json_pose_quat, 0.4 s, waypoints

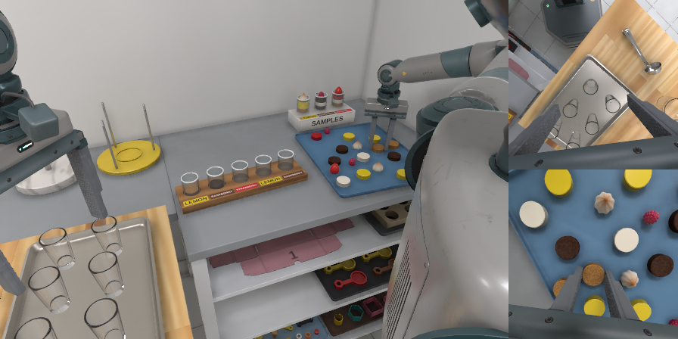R 182 -810 24, 0 0 -100, 100 9 0, 41. L 551 112 315, 0 0 -100, 0 100 0, 128. Base. Camera 182 308 637, 33 -76 -56, -93 -37 -4
{"right": {"position": [0.182, -0.810, 0.024], "rotation": [0.001, 0.674, 0.738, 0.000], "gripper": 0.041}, "left": {"position": [0.551, 0.112, 0.315], "rotation": [0.000, 0.000, -1.000, 0.000], "gripper": 0.128}, "base": [0.000, 0.000, 0.000]}

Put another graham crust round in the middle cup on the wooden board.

{"right": {"position": [0.182, -0.810, 0.049], "rotation": [-0.002, 0.676, 0.737, 0.001], "gripper": 0.039}, "left": {"position": [0.550, 0.112, 0.315]}}
